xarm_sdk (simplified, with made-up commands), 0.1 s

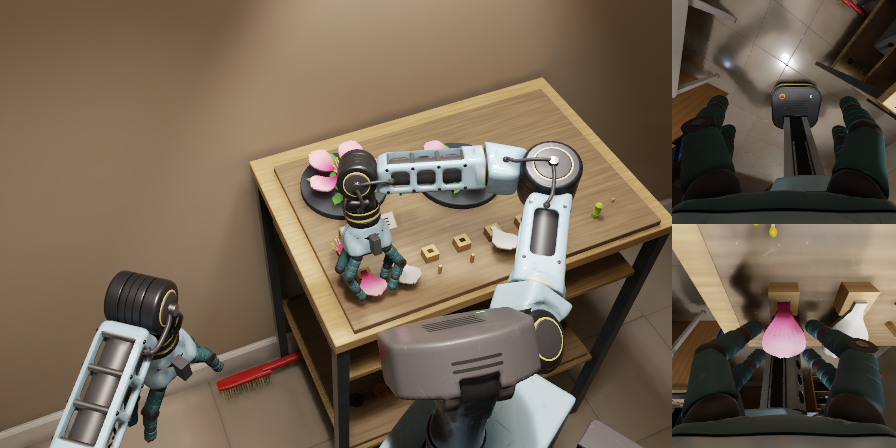R 366 -291 52, -29 17 -94, -50 -86 0, 44, tips 18 -30 131, 19 30 131, -19 30 131, -19 -30 131. L 426 108 188, 0 0 -100, 0 -100 0, 112, tips 19 66 131, 19 -66 131, -19 -66 131, -19 66 131. Base. Camera -63 353 1132, 40 -51 -76, -79 -61 -1
right.set_servo_cartesian([365.9, -291.5, 51.6, 180.0, 19.7, -30.2])
right.set_gripper_position(331)
right.move_thumb(18.4, -29.8, 131.0)
right.move_index(18.6, 30.0, 130.8)
right.move_middle(-18.6, 29.8, 130.8)
right.move_ring(-18.6, -29.6, 130.8)
left.set_servo_cartesian([426.0, 108.1, 187.9, -179.9, 0.1, 0.0])
left.set_gripper_position(850)
left.move_thumb(18.5, 66.1, 131.1)
left.move_index(18.6, -66.1, 131.0)
left.move_middle(-18.6, -66.1, 131.0)
left.move_ring(-18.6, 66.1, 130.7)
base.move(0.0, 0.0, 0.0)

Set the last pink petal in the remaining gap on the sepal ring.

right.set_servo_cartesian([366.0, -291.4, 51.6, 180.0, 19.6, -30.2])
right.set_gripper_position(283)
right.move_thumb(18.4, -24.8, 131.0)
right.move_index(18.6, 24.9, 130.8)
right.move_middle(-18.6, 24.8, 130.8)
right.move_ring(-18.6, -24.6, 130.8)
left.set_servo_cartesian([426.1, 108.1, 187.8, -179.9, 0.1, 0.0])
left.move_thumb(18.6, 66.1, 131.0)
left.move_ring(-18.6, 66.2, 130.7)
base.move(0.0, 0.2, 0.0)
